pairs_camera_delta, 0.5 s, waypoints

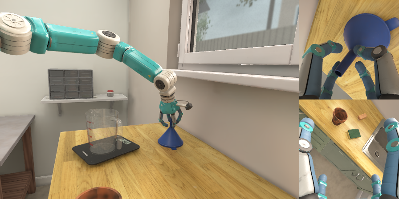R -314 -31 80, 62 54 57, 50 28 -82, 126, tips 0 -73 123, 72 0 123, 0 72 123, -72 0 123. L 98 103 816, 18 83 53, 26 48 -84, 30, tips 0 19 123, 23 0 123, 0 -24 123, -24 0 123. Camera 343, 3 -98 -18

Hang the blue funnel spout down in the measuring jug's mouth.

R: position x=+0 y=+0 z=+0 | L: position x=+0 y=-1 z=+0 grip=-28 thumb thumb_x=+0 thumb_y=-11 thumb_z=+0 index index_x=-9 index_y=+0 index_z=+0 middle middle_x=+0 middle_y=+9 middle_z=+0 ring ring_x=+9 ring_y=+0 ring_z=+0
